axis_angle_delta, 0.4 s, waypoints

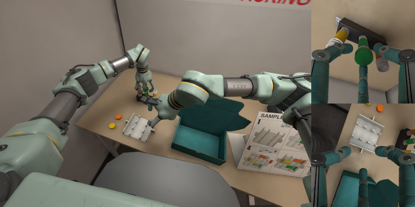R 385 76 241, 13 48 -87, 96 -27 0, 51, tips 0 -34 147, 29 17 146, -29 17 146. L 643 183 138, 11 -2 -99, -71 70 -9, 44, tips 0 30 146, 26 -15 147, -27 -15 146. Base. Camera 103 15 665, 63 12 -77, 19 -98 0

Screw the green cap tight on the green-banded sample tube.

right position: 0.0 0.0 0.0; gripper: 5.1; thumb: 0.0 0.0 0.0; index: 0.0 0.0 0.0; middle: 0.0 0.0 0.0
left gripper: 3.0; thumb: 0.0 -0.7 0.0; index: -0.7 0.4 0.0; middle: 0.6 0.3 0.0
base: 0.0 0.0 0.0
